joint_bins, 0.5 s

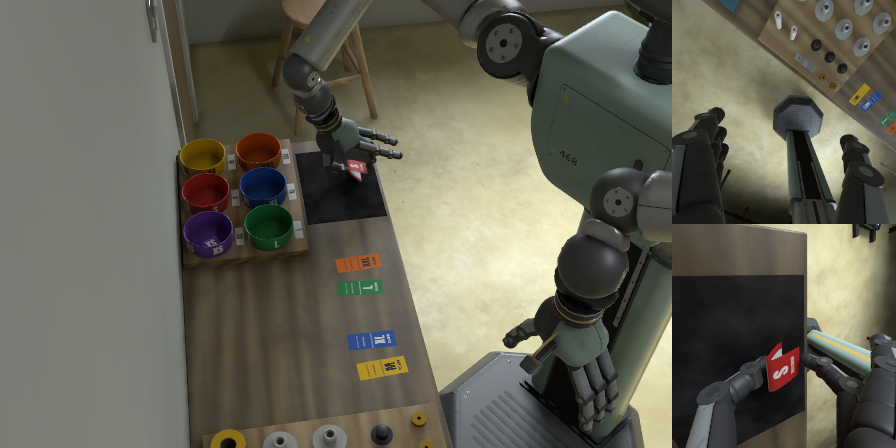R joints 39 101 -81 106 -67 12 -56, 155 -538 847, -35 22 -91, -78 47 41, 30, tips 0 -22 144, 23 95 135, 0 26 147, -23 97 134. L joints 144 35 -122 118 -72 39 -104, 448 186 1183, 0 0 -100, 0 -100 0, 126, tips 0 76 145, 23 -74 147, 0 -74 147, -23 -74 147. Torso joints 778. Base. Camera 1073 473 2172, -43 -51 -74, -76 65 0

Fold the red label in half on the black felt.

137 143 116 146 150 112 134 132 128 116 127 128 132 125 128 128 128 128 127 129 128 128 128 127 128 129 128 255 128 128 128 128 128 128 128 128 128 128 128 128 127 128 128 128
